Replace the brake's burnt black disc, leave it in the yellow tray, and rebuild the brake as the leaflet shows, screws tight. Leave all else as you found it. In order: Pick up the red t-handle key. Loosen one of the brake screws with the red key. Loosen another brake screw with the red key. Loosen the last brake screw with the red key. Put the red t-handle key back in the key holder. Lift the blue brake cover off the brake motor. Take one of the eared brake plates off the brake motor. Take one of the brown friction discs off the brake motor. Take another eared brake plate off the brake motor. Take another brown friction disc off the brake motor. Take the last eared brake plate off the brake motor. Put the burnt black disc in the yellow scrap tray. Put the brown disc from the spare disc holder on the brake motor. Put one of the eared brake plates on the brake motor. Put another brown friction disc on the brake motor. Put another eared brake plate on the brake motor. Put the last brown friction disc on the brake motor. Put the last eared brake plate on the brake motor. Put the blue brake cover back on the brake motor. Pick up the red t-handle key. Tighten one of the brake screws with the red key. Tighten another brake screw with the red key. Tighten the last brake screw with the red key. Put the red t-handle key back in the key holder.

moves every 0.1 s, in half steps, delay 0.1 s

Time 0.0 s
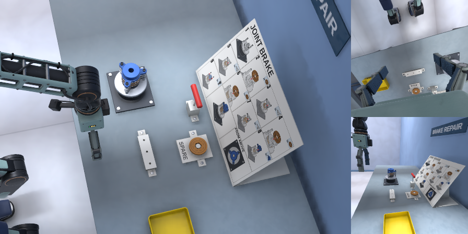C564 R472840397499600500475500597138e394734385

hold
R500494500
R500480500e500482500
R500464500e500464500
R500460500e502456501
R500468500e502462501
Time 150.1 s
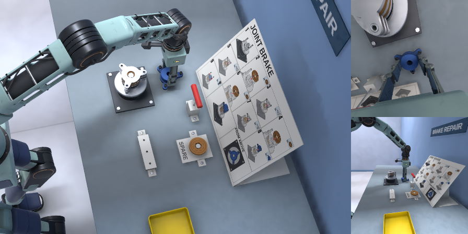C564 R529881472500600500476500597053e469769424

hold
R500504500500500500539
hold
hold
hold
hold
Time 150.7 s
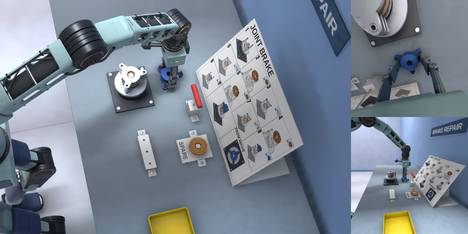C564 R529882472500600500476500597074e470769424

hold
R500494500
R500486500
R500478500
R500474500
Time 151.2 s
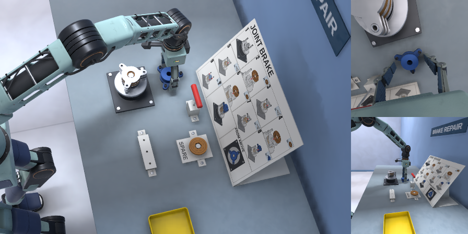C564 R529880472500600500476500597093e469767423

R496462499500494500500
R491444497500488500500
R476430491500480500500
R457426485499472502500
R436430477499468502500
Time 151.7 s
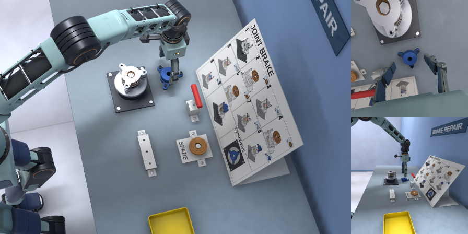C564 R525866470500600500464500593093e463756419

R420444474500464500500
R413462471500464500500
R409476470499466502500
R417492471497470503500
R436508477497478501500
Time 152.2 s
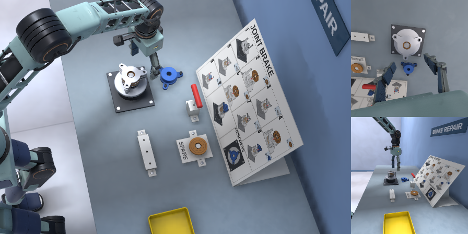C564 R505855463501600501438500579093e450741410

R460520486499486502500
R483524494
R498522499499498502500
R501516503
R500510500
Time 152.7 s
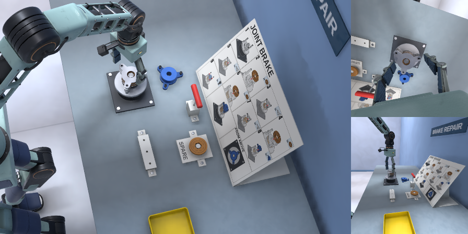C564 R496859460500600500429500571093e446738408

hold
hold
hold
R502500501500500500475
hold
R500500500
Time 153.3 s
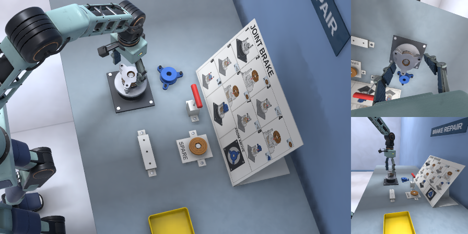C564 R496860460500600500429500571092e447739409

hold
hold
hold
R498496499
R498490499
R498482499
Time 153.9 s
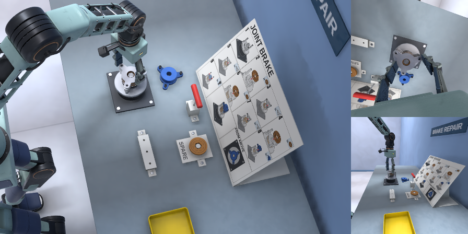C564 R496860460500600500429500571079e447739408

R498478499
R496470511
R486458527
R471460551
R459476574e497504527
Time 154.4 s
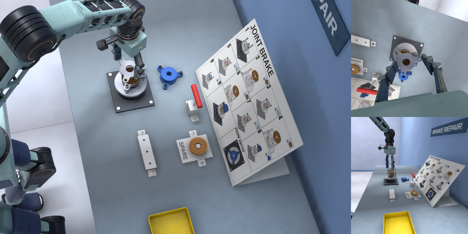C564 R494853463500600500430500571079e444736408

R452504587
R453530583
R457552574
R465572562502500501500
R475586546
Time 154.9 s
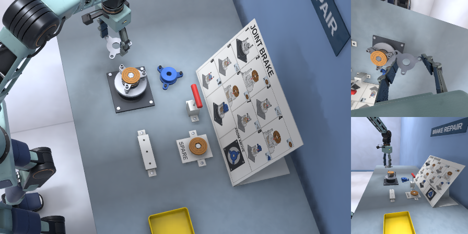C564 R483856484500600499429501571079e445741420

R482594532
R489588519
R495572509
R499552502
R498530499
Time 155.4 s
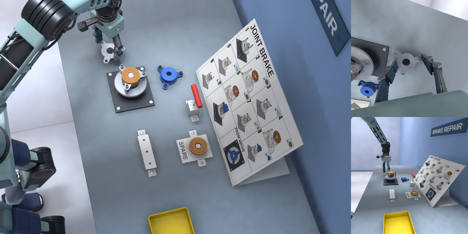C564 R478879492500600500429500571079e451752432

R499518497
R501510498
R502506501
hold
hold
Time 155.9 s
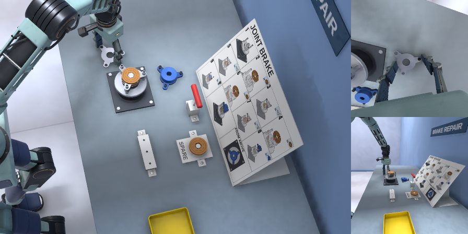C564 R478884492500600500430500571079e452755434

R502504501502500501513
hold
hold
hold
R498494499
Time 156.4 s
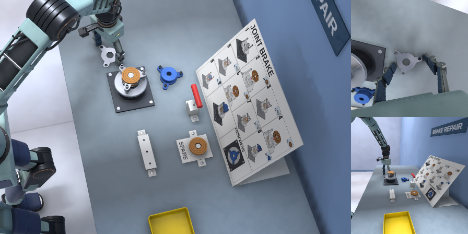C564 R478885492500600500430500571092e452755433

R498484499
R500462500500502500500
R502438501500506500500
R503416497500512500500
R505402491500520500500
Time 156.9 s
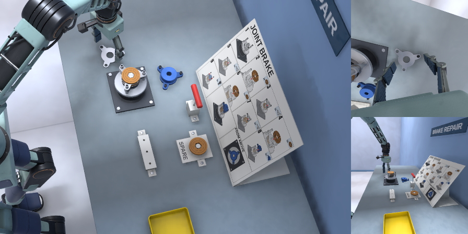C564 R478877492500600500431500572092e450751431

R515404476500526500500
R530416451499530502500
R543440428499532502500
R552460414497534501500
R553482411497532501500
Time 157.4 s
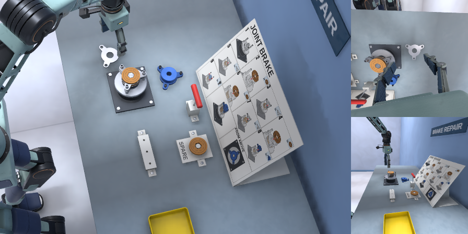C564 R484854482500600501451499587092e442739419

R556498409500528500500
R548514417500522500500
R533528442498514499500
R521536465498510499500
R508534488
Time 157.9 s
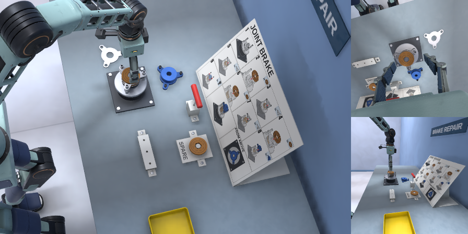C564 R497855459500600500474500596092e444737410

R501526498
R500518500
R500512500
hold
hold
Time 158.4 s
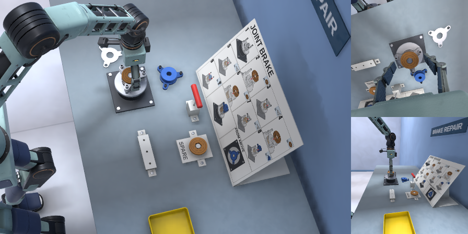C564 R498861458500600500475500597092e446738411

hold
R500500500500500500460
R500500500500500500460
R500500500500500500460
R500500500500500500463
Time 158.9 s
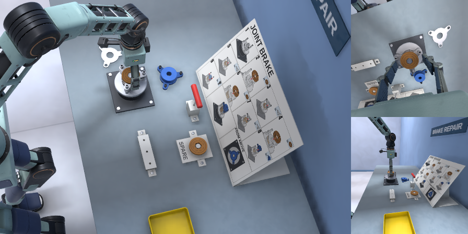C564 R498861458500600500475500597069e446738411

hold
hold
hold
hold
R500496500
R500486500
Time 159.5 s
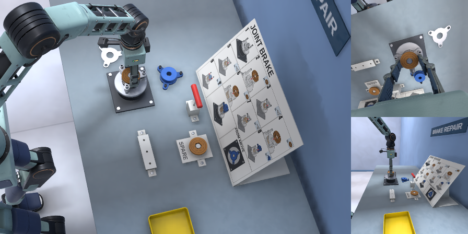C564 R498861458500600500475500597057e446738411

R500476500
R500470500
R511468493
R534466482
R558472470e522508480
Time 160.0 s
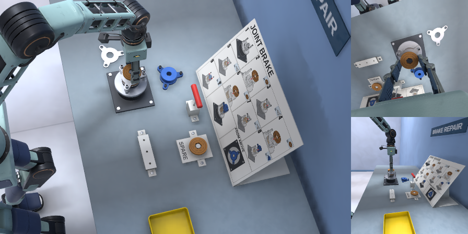C564 R501852457501600500475500597057e444736409

R574488458499500502500
R584508454
R582528455
R574548460
R561568466
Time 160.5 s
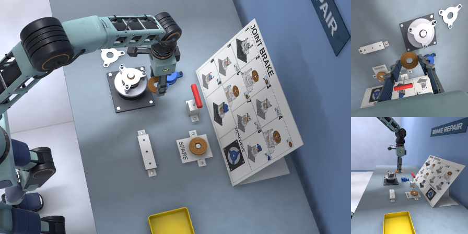C564 R520855446499600500475500597057e454743406

R547582474
R531588484
R516584491
R508572496
R502548501
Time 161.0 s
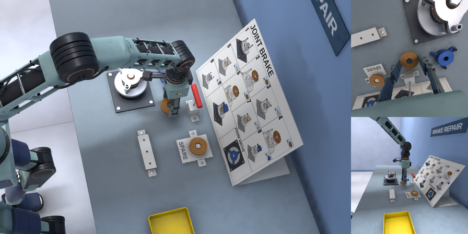C564 R530879441499600500475500597057e468757407

R500528500
R498518499
R500510500
R500506500
R500504500
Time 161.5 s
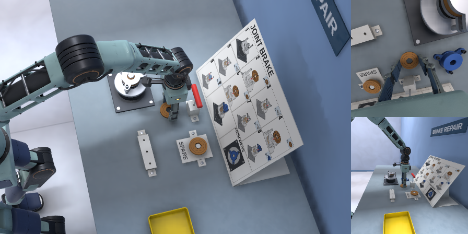C564 R530883441500600500474500597057e470759407

hold
hold
R500504500498500499536
hold
R500502500500500500500
hold
